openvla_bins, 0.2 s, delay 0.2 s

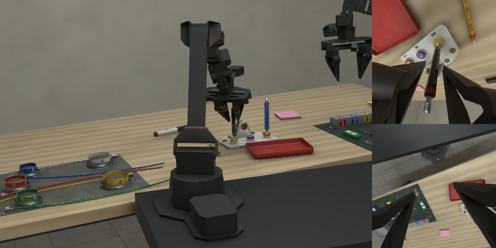R 457 -136 1745, 6 96 26, -96 13 -25, 66. L 150 -18 1960, 28 75 60, -86 -8 50, 30. Camera 638, -4 -96 -28

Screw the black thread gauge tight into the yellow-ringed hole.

128 128 128 128 128 128 255 128 130 127 124 74 111 114
